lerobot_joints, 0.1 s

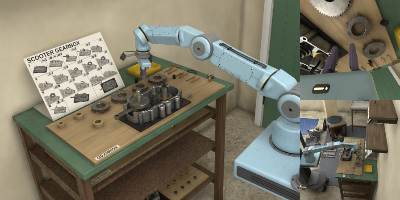R joints 2 67 9 32 -32 93 98, 787 24 110, 7 8 -99, 83 -55 1, 30. Torso joints 490. Camera -304 1112 847, 60 -62 -50, -75 -66 -8
{"j1.pos": 1.6, "j2.pos": 66.6, "j3.pos": 9.3, "j4.pos": 31.6, "j5.pos": -31.9, "j6.pos": 93.1, "j7.pos": 98.3, "grip.pos": 41, "t1.pos": 490.4}

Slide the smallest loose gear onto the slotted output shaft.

{"j1.pos": 2.1, "j2.pos": 71.0, "j3.pos": 9.8, "j4.pos": 28.0, "j5.pos": -30.1, "j6.pos": 91.0, "j7.pos": 99.4, "grip.pos": 42, "t1.pos": 490.6}
